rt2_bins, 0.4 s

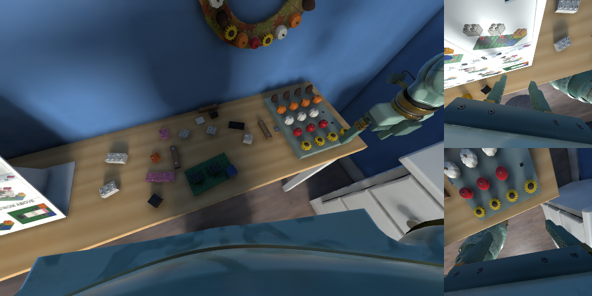R 354 -445 140, 0 0 -100, 0 -100 0, 110. L 287 509 179, 1 -1 -100, -35 -94 1, 46. Base. Camera 165 -8 531, 47 -6 -88, -13 -99 0

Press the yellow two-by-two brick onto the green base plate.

0 128 128 128 128 128 128 0 90 207 114 128 127 167 147 128 128 128
